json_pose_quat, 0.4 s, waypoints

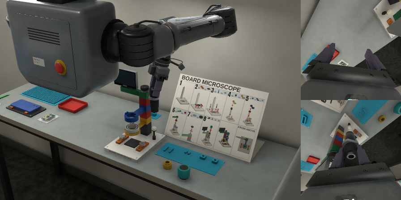R 407 -59 252, -21 17 -96, -62 -78 0, 39. L 454 276 237, 0 0 -100, -83 -56 0, 94. Base. Camera -789 -844 914, 74 50 -44, 55 -83 -2
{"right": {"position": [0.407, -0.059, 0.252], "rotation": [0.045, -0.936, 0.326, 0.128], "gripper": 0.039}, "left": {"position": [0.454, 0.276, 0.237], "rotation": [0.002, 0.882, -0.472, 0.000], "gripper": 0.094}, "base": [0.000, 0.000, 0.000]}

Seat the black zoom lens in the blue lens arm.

{"right": {"position": [0.336, -0.006, 0.278], "rotation": [0.066, -0.870, 0.474, 0.123], "gripper": 0.029}, "left": {"rotation": [0.001, 0.882, -0.472, 0.000]}}
